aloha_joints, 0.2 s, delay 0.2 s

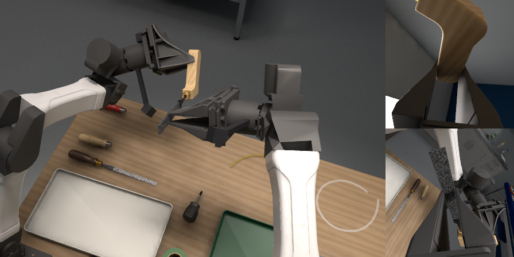R joints 18 8 67 62 26 79, 336 -32 403, 1 95 -32, 55 26 79, 15. L joints 16 33 90 -64 42 87, 533 4 326, 35 -87 35, 55 -11 -83, 30. Camera 22 -158 935, 49 15 -86, 33 -94 3
[0.277, 0.569, 1.570, -1.120, 0.740, 1.511, 0.40, 0.307, 0.134, 1.170, 1.091, 0.448, 1.384, 0.20]

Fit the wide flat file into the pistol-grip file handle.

[0.293, 0.569, 1.569, -1.084, 0.735, 1.519, 0.27, 0.307, 0.134, 1.170, 1.091, 0.490, 1.420, 0.07]
